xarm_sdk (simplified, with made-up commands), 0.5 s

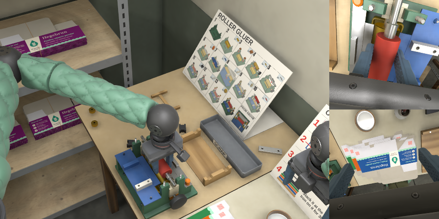R 752 2 303, 0 0 -100, 0 -100 0, 110. L 575 359 113, 0 -1 -100, -100 0 0, 35. Base. Camera 226 -247 1103, 35 59 -73, 87 -49 1
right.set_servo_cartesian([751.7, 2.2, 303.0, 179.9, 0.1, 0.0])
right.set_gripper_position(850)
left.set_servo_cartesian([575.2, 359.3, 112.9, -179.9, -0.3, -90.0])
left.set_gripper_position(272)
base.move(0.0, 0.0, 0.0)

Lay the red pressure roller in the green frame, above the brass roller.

right.set_servo_cartesian([751.6, 2.1, 303.1, 179.9, 0.1, 0.0])
left.set_servo_cartesian([575.1, 358.9, 98.5, -179.9, -0.1, -90.0])
left.set_gripper_position(2)
